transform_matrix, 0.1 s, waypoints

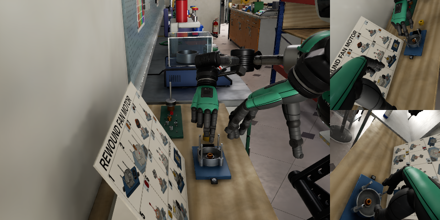R 466 -2 965, 1 6 -100, 13 99 6, 39, tips 17 19 122, 19 83 129, 4 63 116, -10 40 66, -22 39 60. L 400 282 1094, 1 -1 -100, -71 71 -1, 96, tips 15 12 123, 21 -106 124, 4 -106 125, -13 -107 122, -28 -104 102. Base. Camera 573 762 1363, 3 -92 -39, -100 -2 -3
right matrix: -0.991 0.132 0.008 0.466 0.132 0.989 0.062 -0.002 0.000 0.063 -0.998 0.965; gripper: 0.039; thumb: 0.017 0.019 0.122; index: 0.019 0.083 0.129; middle: 0.004 0.063 0.116; ring: -0.010 0.040 0.066; little: -0.022 0.039 0.060
left matrix: -0.709 -0.705 0.008 0.400 -0.705 0.709 -0.005 0.282 -0.002 -0.009 -1.000 1.094; gripper: 0.096; thumb: 0.015 0.012 0.123; index: 0.021 -0.106 0.124; middle: 0.004 -0.106 0.125; ring: -0.013 -0.107 0.122; little: -0.028 -0.104 0.102
base: 0.000 0.000 0.000

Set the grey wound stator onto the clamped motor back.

right gripper: 0.096; thumb: 0.015 -0.010 0.124; index: 0.024 0.106 0.124; middle: 0.006 0.102 0.125
left matrix: -0.709 -0.705 0.008 0.400 -0.705 0.709 -0.005 0.281 -0.002 -0.009 -1.000 1.095
